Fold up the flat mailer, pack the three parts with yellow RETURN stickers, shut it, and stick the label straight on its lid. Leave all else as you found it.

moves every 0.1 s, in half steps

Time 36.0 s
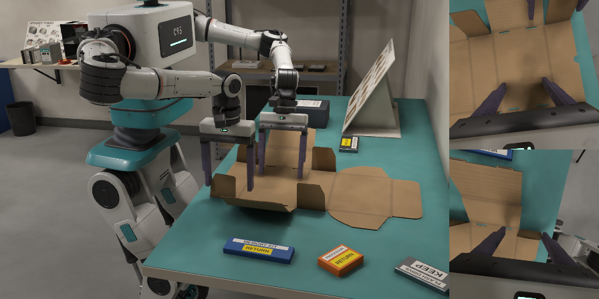C522 R497635519498600500405499532101e438553476 L532645551490595470405500532100e538569645

R560450479e526482507
R571462474e536484511
R583480472e546488517
R581500472500500496500
R558512479
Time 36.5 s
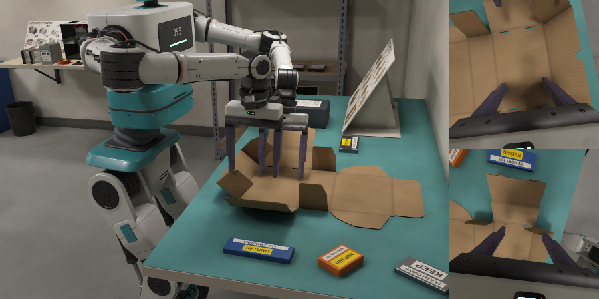C522 R513625514497600501405496532101e449549480 L532645551490595470405500531100e538569645

R524518491
R480516516498500492500
R445516539496500490500
R429520548496500488500
R431526552498500490500
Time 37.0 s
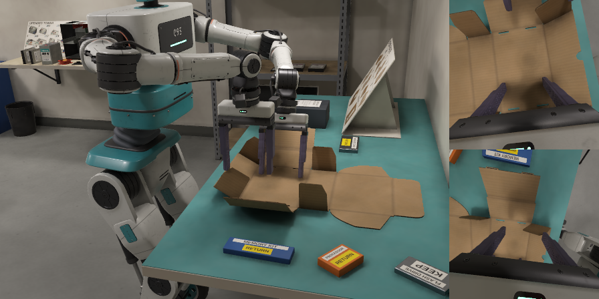C522 R506626520501600499405502532100e444549478 L532645551490595470405500531100e538569645

R446552571500500494500
R464580583
R487584554
R504564516
R516524496e508506504
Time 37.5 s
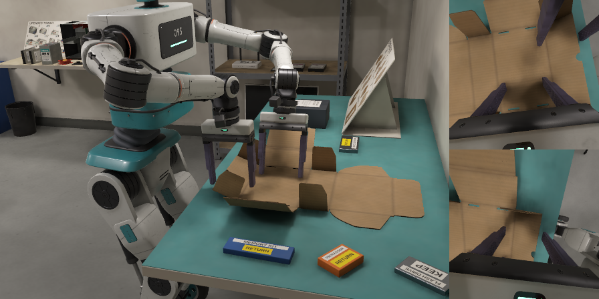C522 R498642535504600498405504532100e448558480 L532645551490595470405500531100e538569645

R524486491e506486502
R534458489e508476502
R542446485e510470502
R554450479e516474506
R561464477500500498500
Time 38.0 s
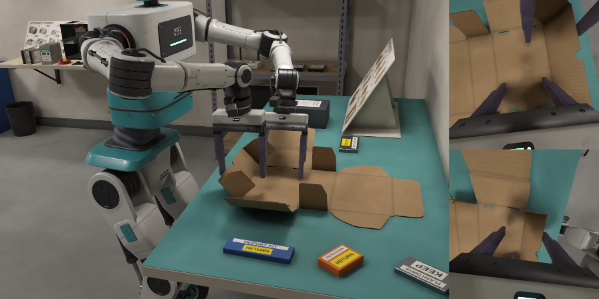C522 R506633532503600499405503532101e452552481 L532645551490595470405500531100e538569645

R561490477508500502500
R554520479520500506500
R534554487534500497500
R514578494540500489500
R504576494526502489500
